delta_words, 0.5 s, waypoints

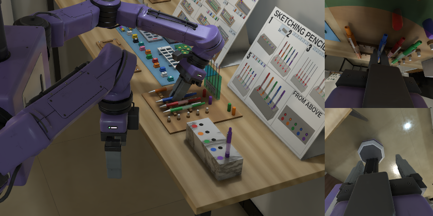R -80 707 866, 0 100 0, -2 0 -100, 94. L 60 927 1434, -46 86 -19, 39 1 -92, 11. Base. Camera 953, 1 56 83, 100 -2 0

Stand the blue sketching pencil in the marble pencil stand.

R right 0 L right 2 up 16 near 2 tipaway 1 tipright 4 close 11 B500500500
